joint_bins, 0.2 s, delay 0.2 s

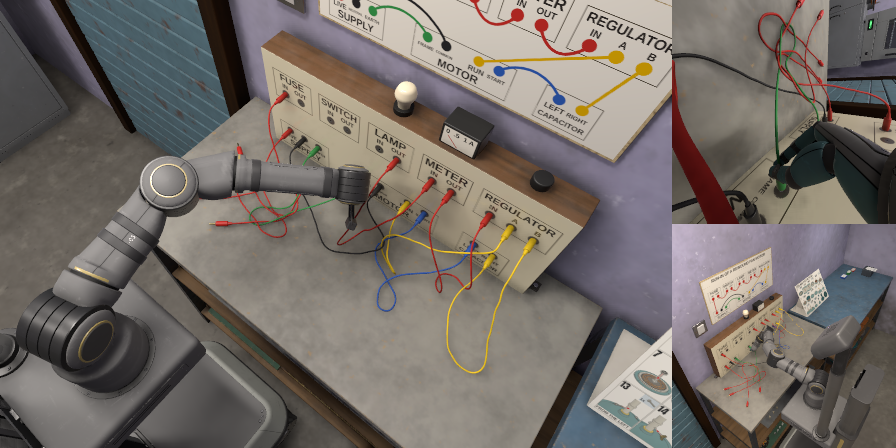R joints -16 77 -69 69 -70 -80 13, 643 -100 872, 62 -18 -77, -4 97 -26, 0, tips 14 34 104, 14 45 105, 5 37 59. Torso joints 544. Base. Camera 144 -451 1739, 39 32 -86, 62 -78 0

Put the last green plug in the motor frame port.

131 129 128 123 128 129 131 0 129 132 125 129 124 125 128 128 127 128 128 128 128
